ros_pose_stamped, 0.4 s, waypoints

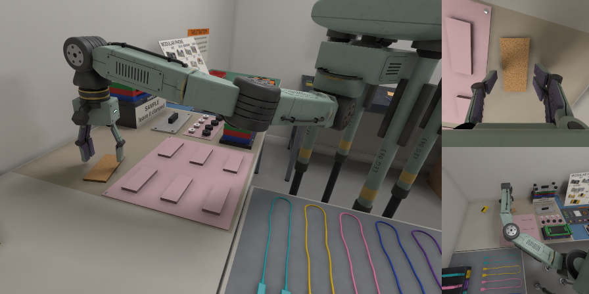R 841 -159 40, -1 0 -100, 86 -51 -1, 70. Base. Camera 867 466 381, -45 -76 -46, -88 47 9
pose: {position: {x: 0.8411, y: -0.1588, z: 0.0399}, orientation: {x: -0.868, y: -0.497, z: 0.004, w: 0.003}}
gripper: {position: 0.0701}
base: {forward: 0.0000, left: 0.0000, turn_left: 0.000}

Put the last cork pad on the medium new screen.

pose: {position: {x: 0.8415, y: -0.1565, z: 0.0162}, orientation: {x: -0.866, y: -0.501, z: 0.001, w: 0.002}}
base: {forward: 0.0000, left: -0.0001, turn_left: 0.000}
